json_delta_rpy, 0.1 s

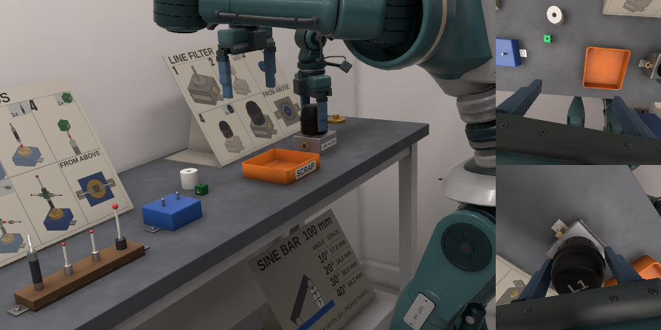R 462 -59 72, 0 1 -100, -92 40 0, 79. L 400 202 213, 0 0 -100, 0 -100 0, 110. Base. Camera -503 1033 428, 71 -64 -30, -68 -73 -8

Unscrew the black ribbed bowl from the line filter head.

{"right": {"position": {"x": -0.1, "y": 0.2, "z": 0.4}, "rotation": {"roll": 0.3, "pitch": 0.3, "yaw": -11.8}}}
